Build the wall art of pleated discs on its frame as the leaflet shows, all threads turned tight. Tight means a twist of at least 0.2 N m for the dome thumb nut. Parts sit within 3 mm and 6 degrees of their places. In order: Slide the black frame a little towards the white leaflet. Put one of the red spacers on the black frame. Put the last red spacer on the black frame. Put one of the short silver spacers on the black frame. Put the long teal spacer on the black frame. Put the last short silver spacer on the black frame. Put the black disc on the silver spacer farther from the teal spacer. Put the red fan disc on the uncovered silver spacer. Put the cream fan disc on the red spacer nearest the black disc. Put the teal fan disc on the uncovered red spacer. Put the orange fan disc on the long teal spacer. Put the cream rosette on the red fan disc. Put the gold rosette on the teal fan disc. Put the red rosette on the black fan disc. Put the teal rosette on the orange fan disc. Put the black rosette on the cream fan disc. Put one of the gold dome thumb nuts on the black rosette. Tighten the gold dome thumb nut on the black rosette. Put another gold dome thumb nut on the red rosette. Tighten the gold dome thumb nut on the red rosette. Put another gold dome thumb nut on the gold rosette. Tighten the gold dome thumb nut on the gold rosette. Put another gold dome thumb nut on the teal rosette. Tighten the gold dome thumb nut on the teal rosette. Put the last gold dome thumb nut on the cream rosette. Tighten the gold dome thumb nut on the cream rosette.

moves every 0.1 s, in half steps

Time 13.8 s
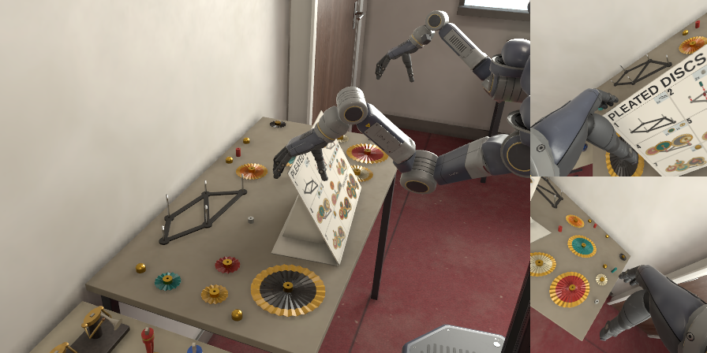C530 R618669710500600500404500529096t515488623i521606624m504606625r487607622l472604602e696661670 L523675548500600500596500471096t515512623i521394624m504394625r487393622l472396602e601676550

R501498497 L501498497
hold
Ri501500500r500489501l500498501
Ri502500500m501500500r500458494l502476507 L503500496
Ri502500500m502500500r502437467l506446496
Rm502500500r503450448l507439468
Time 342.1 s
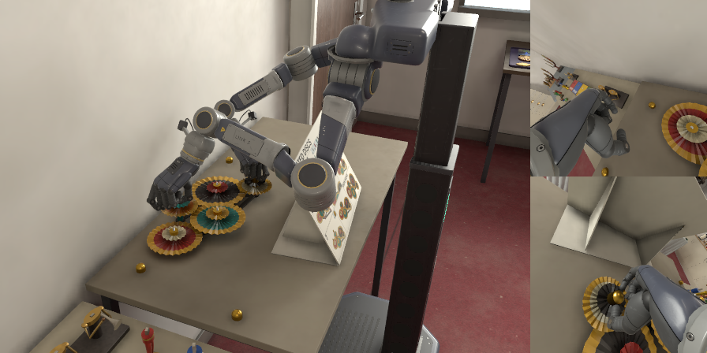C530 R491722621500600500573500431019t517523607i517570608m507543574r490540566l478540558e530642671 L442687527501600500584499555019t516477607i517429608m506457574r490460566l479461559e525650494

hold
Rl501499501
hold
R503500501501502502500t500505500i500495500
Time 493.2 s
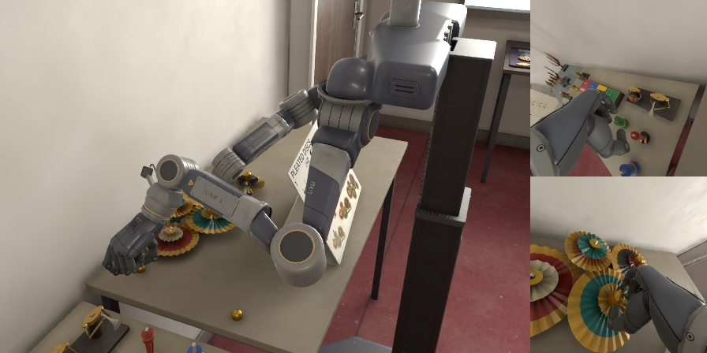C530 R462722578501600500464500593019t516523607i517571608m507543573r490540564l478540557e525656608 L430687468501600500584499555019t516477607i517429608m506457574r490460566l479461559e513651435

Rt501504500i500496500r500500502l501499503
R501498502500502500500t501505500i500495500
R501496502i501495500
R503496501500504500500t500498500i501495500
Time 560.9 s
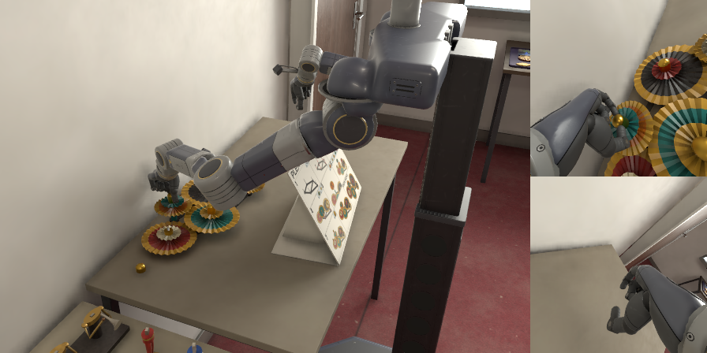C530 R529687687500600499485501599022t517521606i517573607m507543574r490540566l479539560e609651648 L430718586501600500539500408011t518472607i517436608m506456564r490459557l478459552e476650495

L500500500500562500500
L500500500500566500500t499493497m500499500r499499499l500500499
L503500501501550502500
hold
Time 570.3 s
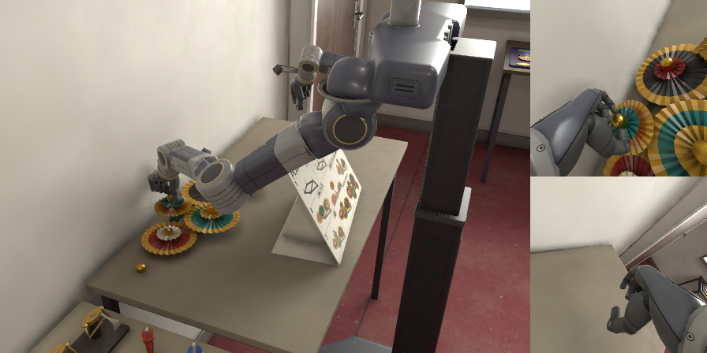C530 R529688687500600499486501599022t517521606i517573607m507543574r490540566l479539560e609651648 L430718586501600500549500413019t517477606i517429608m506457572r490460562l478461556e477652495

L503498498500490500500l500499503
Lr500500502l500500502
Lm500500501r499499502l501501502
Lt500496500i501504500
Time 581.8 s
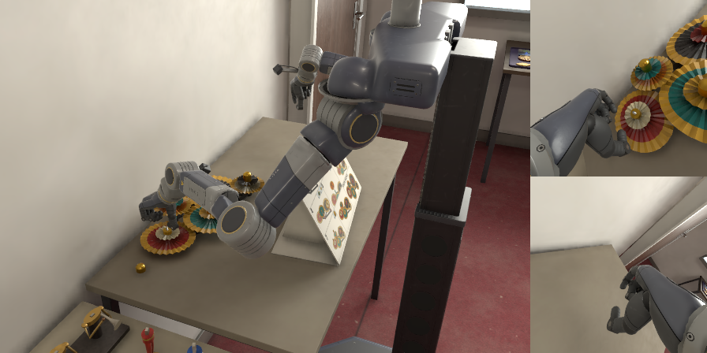C530 R529687687500600499486501599022t517521606i517573607m507543574r490540566l479539560e609651648 L430716550500600500577500436022t517479606i517428607m507456574r490460566l479461559e489659465

L446524418499518498500e495474467
L449520426500518500500e495478477
L455516436501516502500e496484486
L467514450500512500500
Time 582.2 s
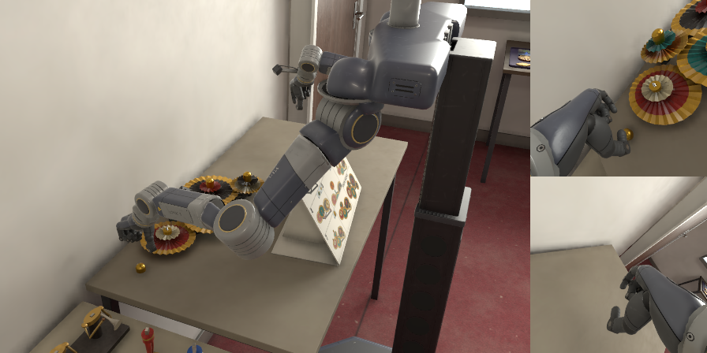C530 R528687687501600499485501599022t517521606i517573607m507543574r490540566l479539560e609651648 L418721534500600500568500427022t517479606i517428607m507456574r490460566l479461559e489654459

L479512464500508500500
L491508482
hold
hold
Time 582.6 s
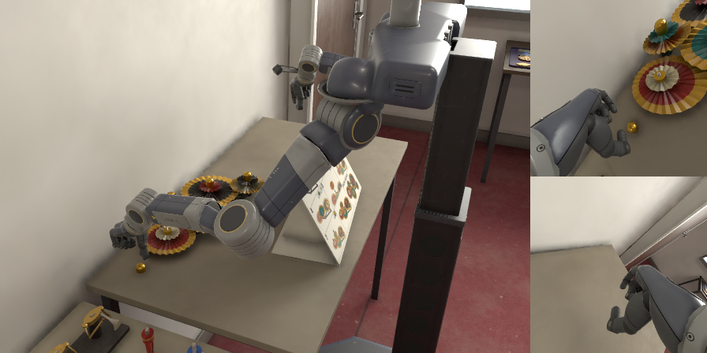C530 R529687687500600499485501599022t517521606i517573607m507543574r490540566l479539560e609651648 L415723529500600500566500424022t517479606i517428607m507456574r490460566l479461559e489654459

hold
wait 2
L503500501
hold
hold
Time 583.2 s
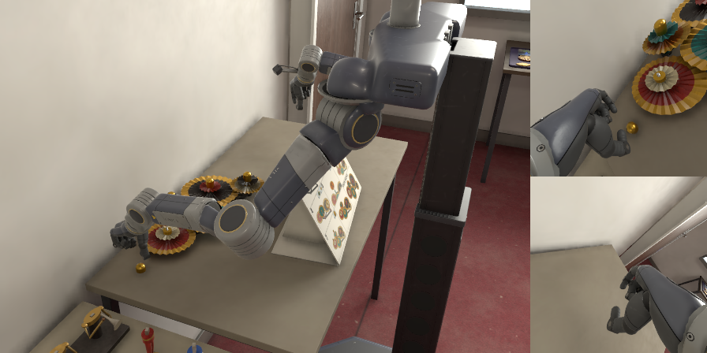C530 R529687687500600499485501599022t517521606i517573607m507543574r490540566l479539560e609651648 L415723529500600500566500424022t517479606i517428607m507456574r490460566l479461559e489654459

hold
L502510499
L501526497
L502542496
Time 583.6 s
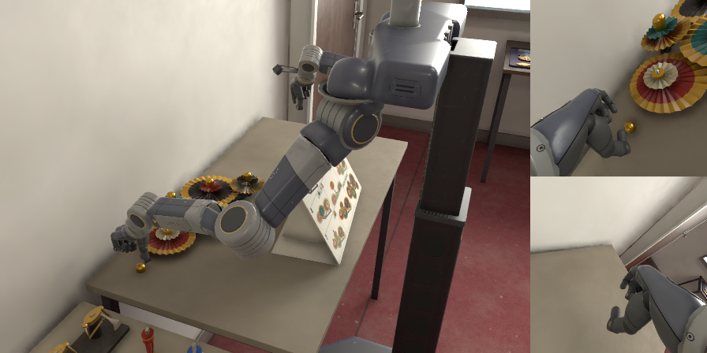C530 R529687687500600499485501599022t517521606i517573607m507543574r490540566l479539560e609651648 L415727529500600500565500424022t517479606i517428607m507456574r490460566l479461559e489656460

L501550494
L501544497499500503500
L502534499
L502522499
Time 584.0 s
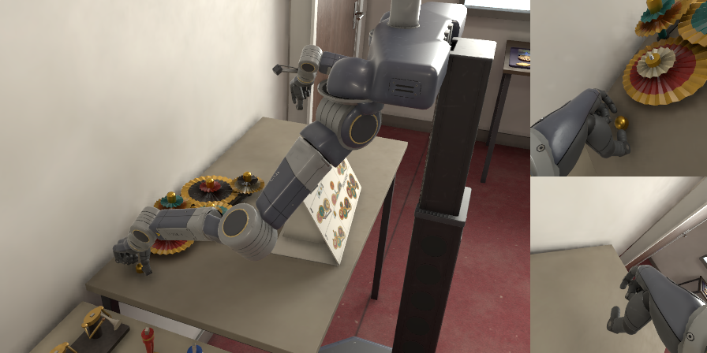C530 R528687687501600499485501599022t517521606i517573607m507543574r490540566l479539560e609651648 L415736529499600500565500424022t517479606i517428607m507456574r490460566l479461559e490660464

L502514499
L502506499
hold
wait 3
Lt501492500i501508500
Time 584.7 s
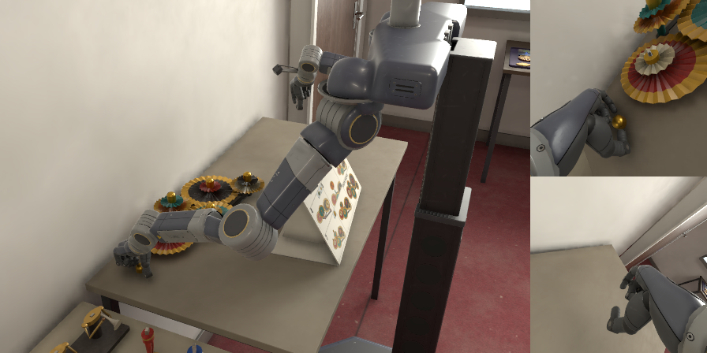C530 R529687687500600499485501599022t517521606i517573607m507543574r490540566l479539560e609651648 L415738529499600500565500424022t517479606i517428607m507456574r490460566l479461559e491661465

Lt501488500i502512500
Li501512500
Lt500501500i500499500
Lt500502498i500501497m500500499r500500499l500500499
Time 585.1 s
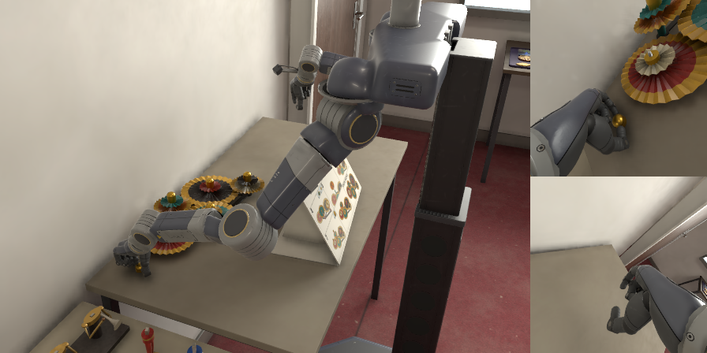C530 R529687687500600499485501599022t517521606i517573607m507543574r490540566l479539560e609651648 L415738529499600500565500424012t517472607i517435609m507456574r490460566l479461559e490660465

Lt500498497i501504496m500500497r500500497l500500497
Lt500496498i501506497l501500497
Lt500494498i501507498m500500497r500500497
Lt500493498i501508498m500500497r500500497l501499498
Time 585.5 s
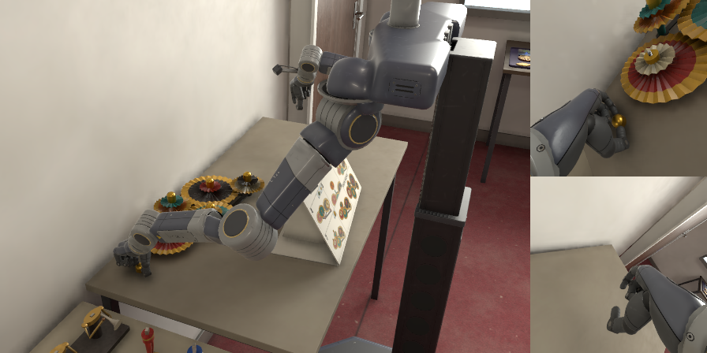C530 R528687687501600499485501599022t517521606i517573607m507543574r490540566l479539560e609651648 L415738529499600500565500424012t517473606i518435607m507456571r490460563l479461557e491661465

Lm500500497l500500498
Lm500500497r500500497l500500498
Lt501493497m500500497l500500498
Lm500500497r500499497l500499498
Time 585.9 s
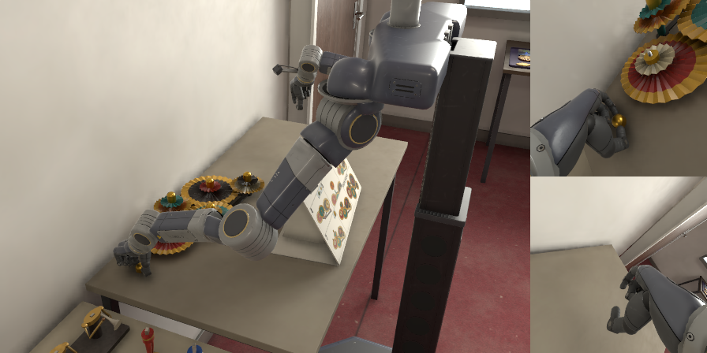C530 R529687687500600499485501599022t517521606i517573607m507543574r490540566l479539560e609651648 L415738529499600500565500424011t517472606i517435608m507456567r490460560l479461554e491661465

L502490499e493490497
L504472502501498497500m500500497r500499498l500499498
L511458517501492497500
L523450542500482500500m500499498r499499498l500499499
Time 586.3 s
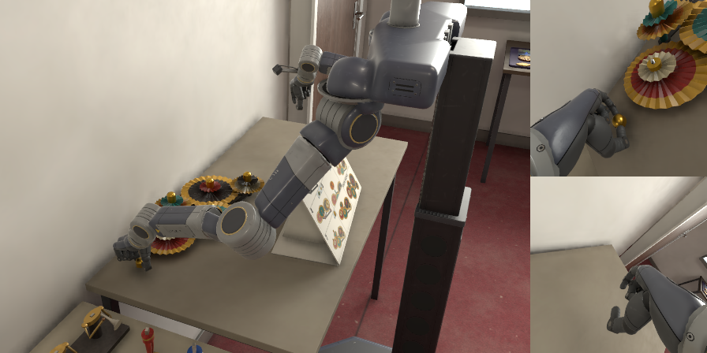C530 R528687687501600499485501599022t517521606i517573607m507543574r490540566l479539560e609651648 L416734529500600500567500425011t518472606i517435608m507456564r490459557l479459552e490658463

L535450563500474500500
L542452578502468499500
L542456582500466500500
L539462577500468500500
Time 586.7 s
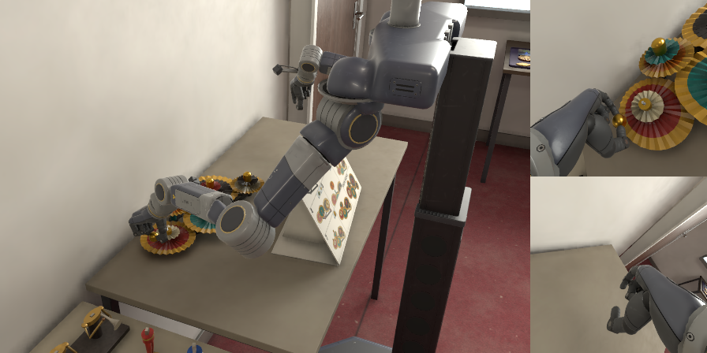C530 R529687687500600499486501599022t517521606i517573607m507543574r490540566l479539560e609651648 L424722546500600500582499443012t518472606i517435608m507455562r490458556l478459551e489659466

L532476563500472500500
L524492544500478500500e494510538
L517500525501488502500e494504523
hold
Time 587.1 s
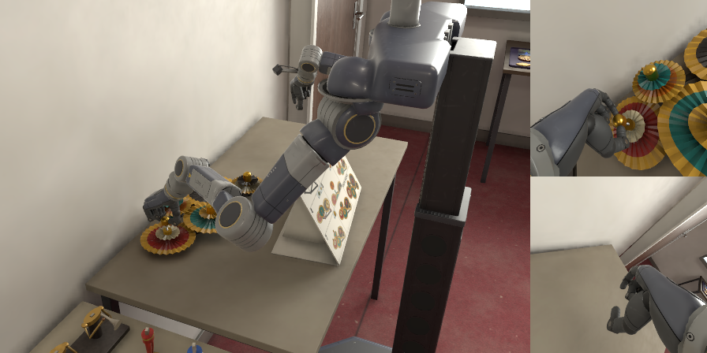C530 R529688687501600499485501599022t517521606i517573607m507543574r490540566l479539560e609651648 L430720557500600500590500457012t518472606i517435608m507455562r490458556l478459551e488662474

L502498499
hold
hold
hold
hold
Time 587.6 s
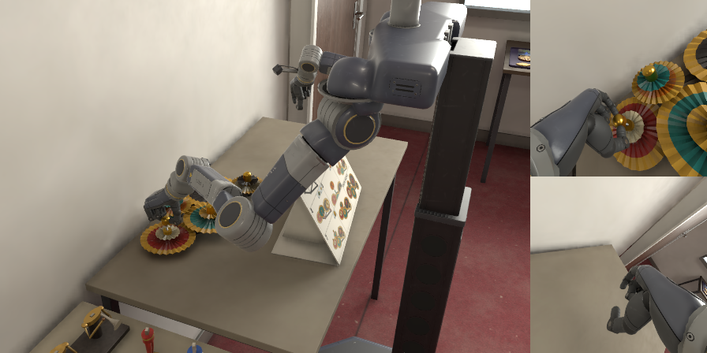C530 R529687687500600499485501599022t517521606i517573607m507543574r490540566l479539560e609651648 L430720557500600500590500457012t518472606i517435608m507455562r490458556l478459551e488662474

L502504499
L503508498499500498500
L503510498
L501510497
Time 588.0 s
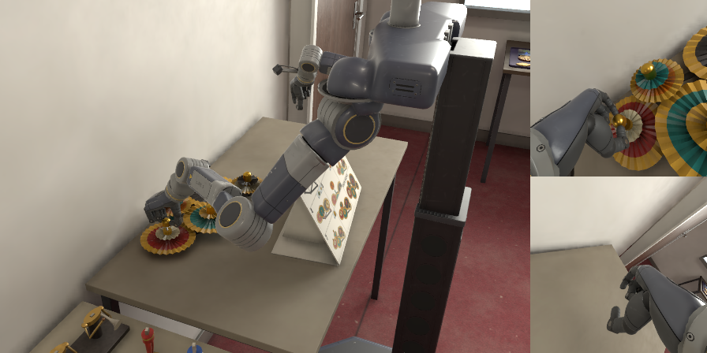C530 R529687687500600499485501599022t517521606i517573607m507543574r490540566l479539560e609651648 L430721557501600500590499457012t518472606i517435608m507455562r490458556l478459551e488663475

L501510497
L502510499
L502508499
L502506499
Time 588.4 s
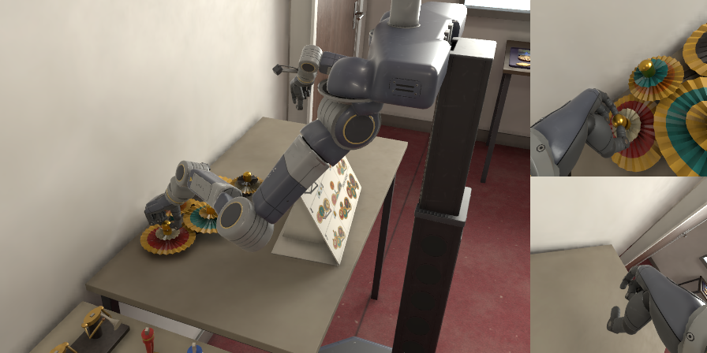C530 R529687687500600499485501599022t517521606i517573607m507543574r490540566l479539560e609651648 L430724557501600500590499457012t518472606i517435608m507455562r490458556l478459551e489663475

L501506497
L502506496
L502504499
hold
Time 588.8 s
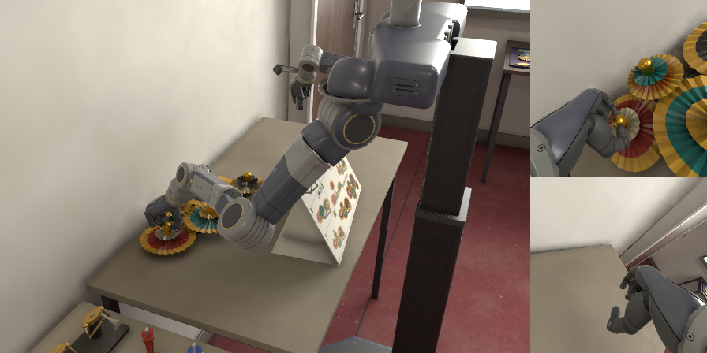C530 R529687687500600499485501599022t517521606i517573607m507543574r490540566l479539560e609651648 L430725557501600500590499457012t518472606i517435608m507455562r490458556l478459551e489664476

L502498499
hold
hold
hold
Lt499494497i502509496r500499500
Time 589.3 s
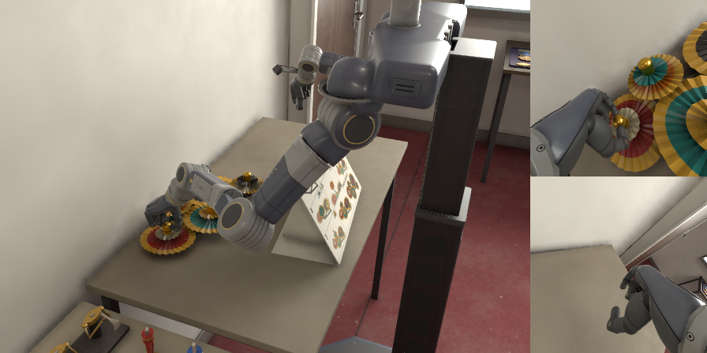C530 R528687687500600499485501599022t517521606i517573607m507543574r490540566l479539560e609651648 L430725557501600500590499457012t518472607i517435608m507455562r490458556l478459551e489664476

hold
L502498499500504500500
L502500499500534500500
L503500501502566499500
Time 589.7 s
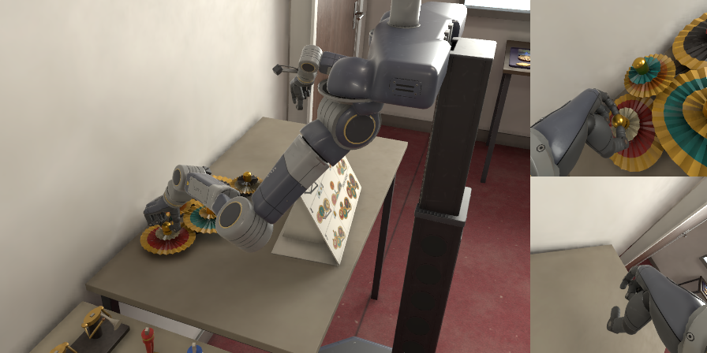C530 R529687687500600499485501599022t517521606i517573607m507543574r490540566l479539560e609651648 L430725558501600499581499441012t517472606i518435608m507455562r490457556l478459551e488662474

L500500500502572499500
L500500500500566500500
L500500500500564500500
L500500500500564500500
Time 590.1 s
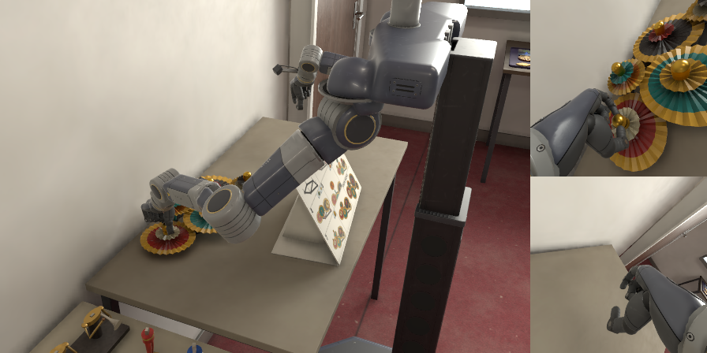C530 R529687687500600499486501599022t517521606i517573607m507543574r490540566l479539560e609651648 L430725558501600499542499409012t518472606i518435608m507455562r490457556l478459551e482654472

L500500500501566502500
L500500500503570501500
L501500502502574499500
L501500502500578500500
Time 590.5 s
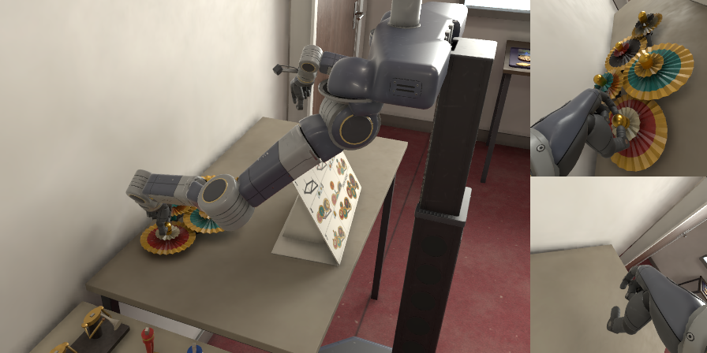C530 R529687687500600499486501599022t517521606i517573607m507543574r490540566l479539560e609651648 L429725558500600499490499401012t518472606i518435608m507455562r490457556l478459551e479653481

L503500501502574499500
L503498501502544499500
L503498501
hold
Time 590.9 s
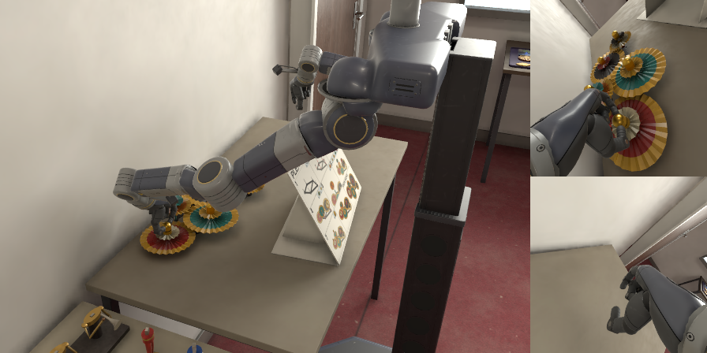C530 R528688687500600499485501599022t517521606i517573607m507543574r490540566l479539560e609651648 L429725558500600500464500407012t518472606i518435608m507455562r490457556l478459551e476650493

hold
Lt499496498i500506497
L503500498499492498500t500499499i500502499e500498493
L501500497500462500500t500501500i500499500e507510450
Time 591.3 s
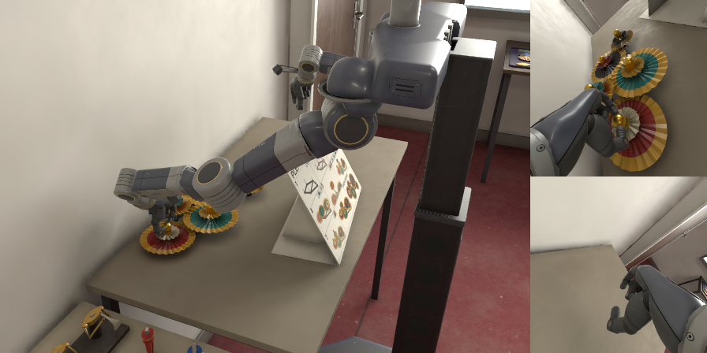C530 R529687687500600499485501599022t517521606i517573607m507543574r490540566l479539560e609651648 L429725558501600500470500405012t518472606i518435608m507455562r490457556l478459551e475650492

L502500496498434501500t500503500i500498500
L504498495500424500500t500504500i500496500
L502498496500424500500t500504500i500496500
L502498496500428500500i500496500m500500501e511498455
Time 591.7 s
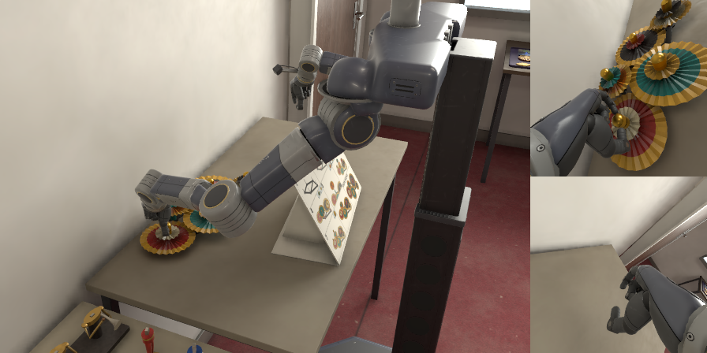C530 R529687687500600499486501599022t517521606i517573607m507543574r490540566l479539560e609651648 L429725558500600499518499402018t518476606i518431608m507455562r490457556l478459551e480654476

L503498498500434500500m500501505r500502504l500501504
L503500498502438499500t499500500i499499500m500502507r500501504l500501503e516516485
L502500499502438499500m500502508r500501507l501502506
L503500498500434500500m500500506r500501505l501501504
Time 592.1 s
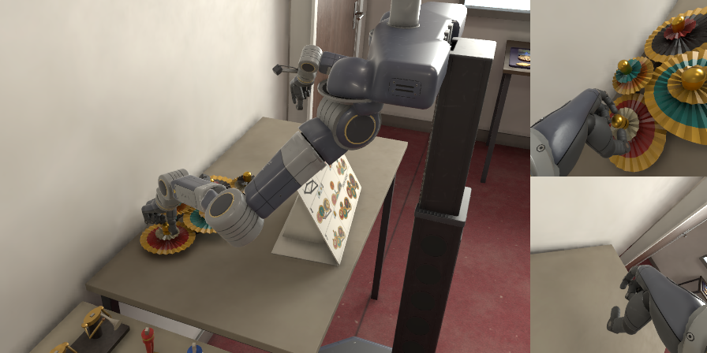C530 R529687687501600499486501599022t517521606i517573607m507543574r490540566l479539560e609651648 L430725558501600500567499425019t517477606i517429608m507457571r490459562l478461556e484656471

L502498496498428501500m500499504r500501505l501501504
L501498497498418501500r500500502
L501498497498406501500r500500502
L502500496498400501500m500500501r500500501l500500501e511528574
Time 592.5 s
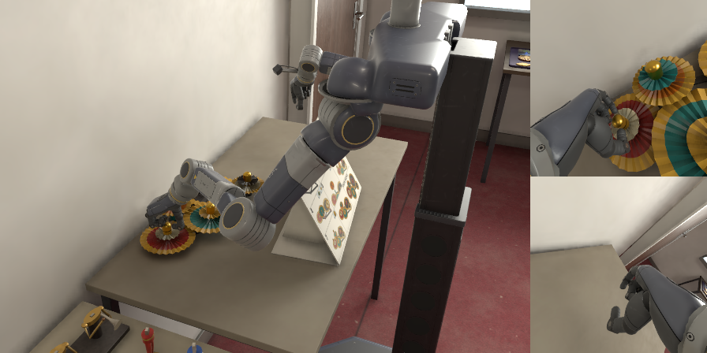C530 R529687687500600499486501599022t517521606i517573607m507543574r490540566l479539560e609651648 L430725558501600500598499481019t517477606i517429608m507456573r490460566l479461559e490665479

L502500496498398501500
L502500496498396501500e485494596
L505502497497396499500
L503500498497398499500
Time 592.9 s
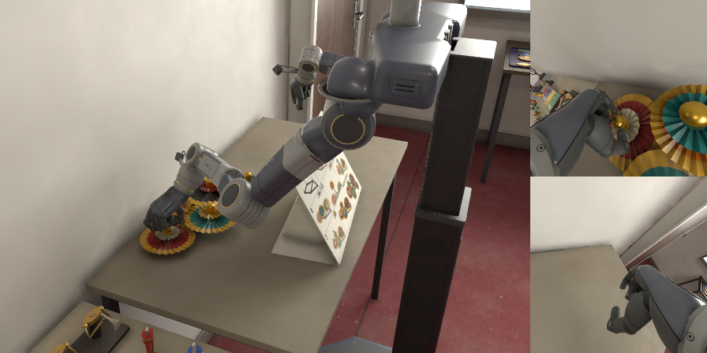C530 R529688687501600499485501599022t517521606i517573607m507543574r490540566l479539560e609651648 L430725557500600500584500555019t517477606i517429608m507456574r490460566l479461560e488665498

L506500498499398498500
L506498498499422498500
L506498498500464500500
L503498498500490500500
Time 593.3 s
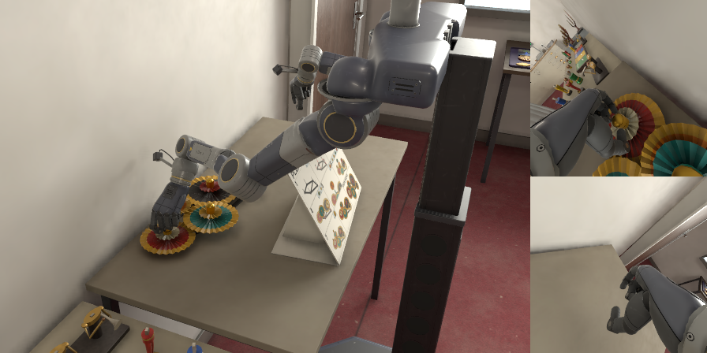C530 R529688687500600499485501599022t517521606i517573607m507543574r490540566l479539560e609651648 L431725558500600500551500586019t517477606i517429608m507456574r490460566l479461560e487659516

hold
hold
hold
hold
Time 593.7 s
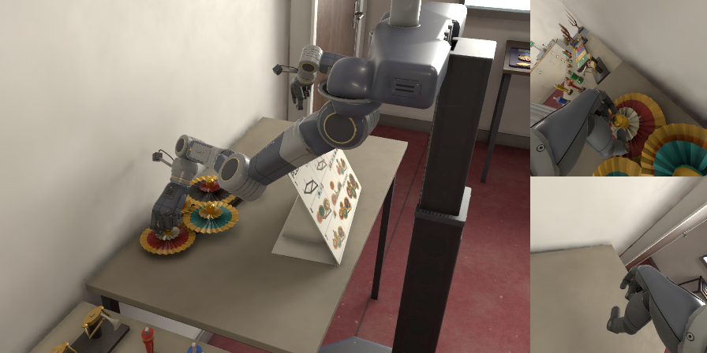C530 R529687687500600499486501599022t517521606i517573607m507543574r490540566l479539560e609651648 L431725558501600500551500586019t517477606i517429608m507456574r490460566l479461560e487659517

hold
L499498496
hold
hold
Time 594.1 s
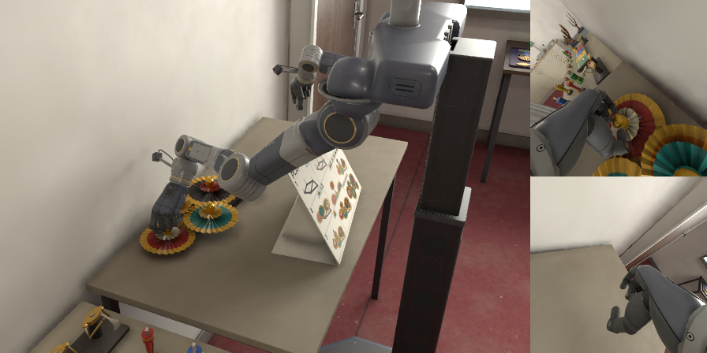C530 R529687687500600499485501599022t517521606i517573607m507543574r490540566l479539560e609651648 L431725558501600500551500586019t517477606i517429608m507456574r490460566l479461560e487659516

hold
L502500496500502500500t501492500i501508500
L502500496500506500500t500494500i500501499
L502500496500506500500t500496499i500503499m500500499r500500499l500500499
L502500496500504500500t501496498i501504498m500500497r500500497l501500497
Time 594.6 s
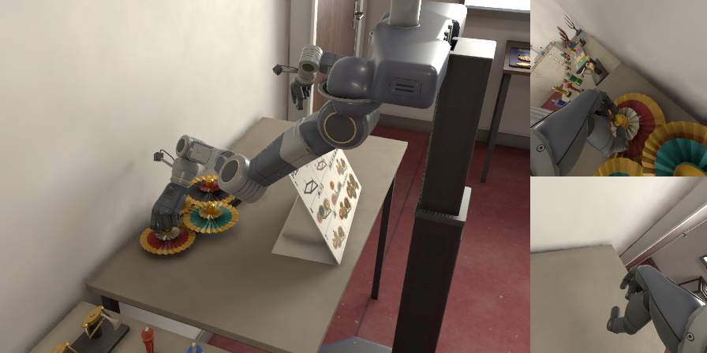C530 R529688687500600499486501599022t517521606i517573607m507543574r490540566l479539560e609651648 L431725558501600500553500585013t517473607i517432607m507456574r490460566l478461560e487660515

L499500496500504500500t501494497i501507497
L499498496500512500500i501505498m500500497r500500497l501499497e495500484
L497498495501550502500t500493498i501506498m500500497r500500497l501499497
L497498495503588501500m500500497
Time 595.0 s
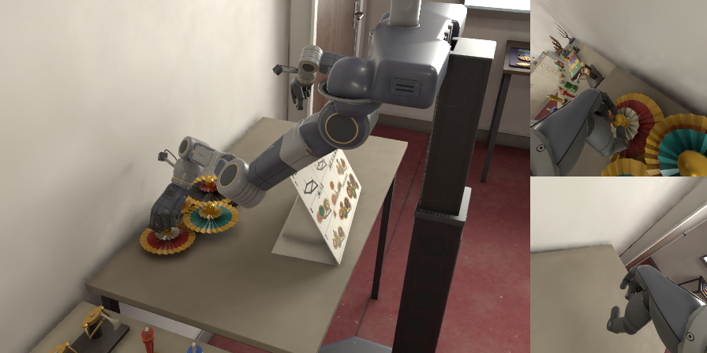C530 R529688687500600499486501599022t517521606i517573607m507543574r490540566l479539560e609651648 L430725558500600500568500574011t518472606i518435606m507456570r490460562l479460556e487662509

L498500494502604499500t500492498m500500497r500500497l500500498e514530390
L498500494500608500500t500492497i501506498m500500497l500500498
L498500497500610500500m500500497r500499497l500500498e515510399
L498500497500608500500m500500497l500499498
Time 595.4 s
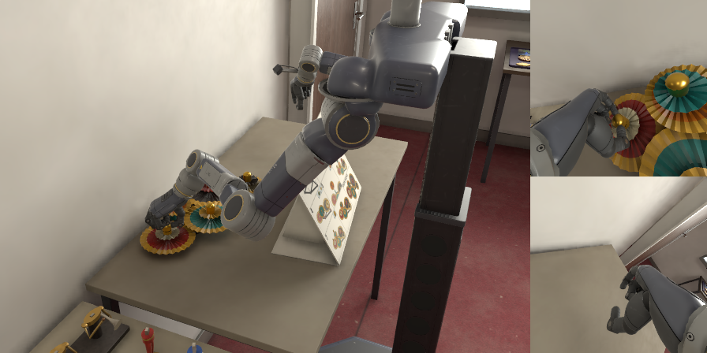C530 R529687687500600499485501599022t517521606i517573607m507543574r490540566l479539560e609651648 L430725557501600499600499502011t518472606i518435607m507456566r490460559l479460553e490667486

L499500498503602501500e497480423
L499500498502596499500m500499498r500499498l500499499
L499500498502586499500
L499500498502574499500
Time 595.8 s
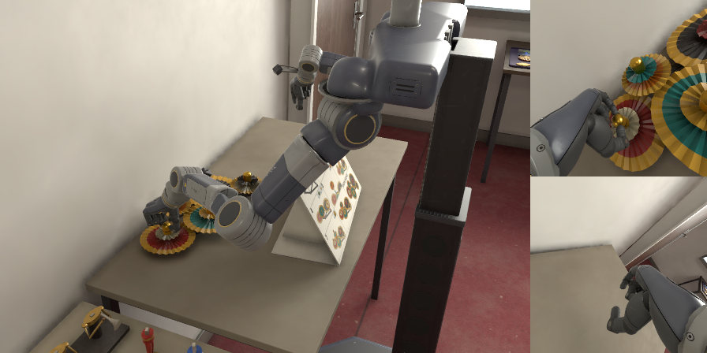C530 R529687687500600499485501599022t517521606i517573607m507543574r490540566l479539560e609651648 L430725558501600499577499436011t518471606i518434607m507455563r490458557l478459551e487660473

L499500498502566499500r499499499l500499499
L499500498501564502500
L499500498501564502500
L499500498502566499500
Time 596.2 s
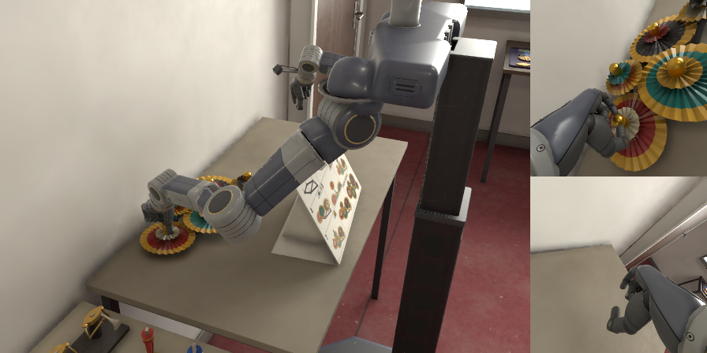C530 R529687687500600499486501599022t517521606i517573607m507543574r490540566l479539560e609651648 L430725558500600499537499407011t518471606i518434607m507455563r490457556l478458551e482655473

L500500500502572499500
L500500500500580500500
L500500500500580500500
L501500502502552499500
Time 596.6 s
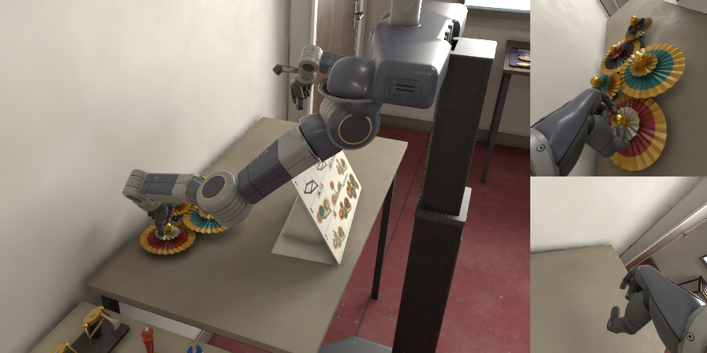C530 R529687687500600499486501599022t517521606i517573607m507543574r490540566l479539560e609651648 L429725558500600499481499402011t518471606i518434607m507455563r490457556l478458551e477652486

hold
L502498499
hold
L502498499500500500500t499494498i501506498m500500499r500499500
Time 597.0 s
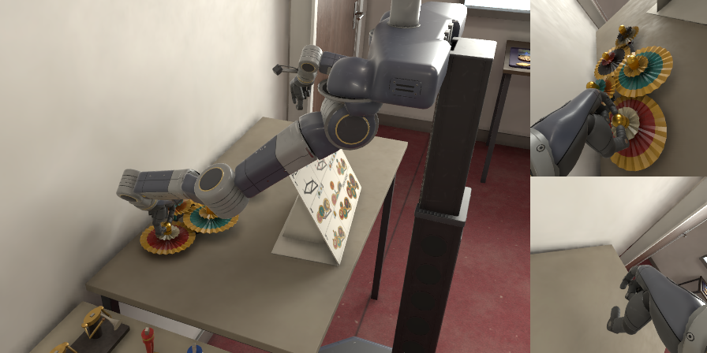C530 R529687687500600499485501599022t517521606i517573607m507543574r490540566l479539560e609651648 L429725558501600500473500404011t518471606i518434607m507455563r490457556l478458551e477651489

Lt499497499i500503499
L502498499500498500500t500499500i500501500m500499500r500500499
L502500499500490500500t500501500i500499500m500500501r500501500e498498489
L501500497500460500500t500502500i500498500e509508456
